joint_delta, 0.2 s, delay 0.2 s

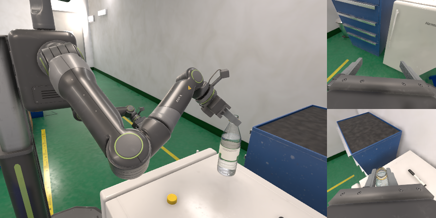R joints 16 59 115 28 -83 47, 565 -494 1093, 71 -34 -62, -43 -90 0, 29. L joints 11 3 75 58 -62 -77, 543 82 770, 40 -74 -54, -88 -47 -1, 110. Torso joints 763. Camera 54 -886 1342, 48 81 -35, 87 -50 4

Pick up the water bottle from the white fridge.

R526417597527449407496 L500500500500500500500
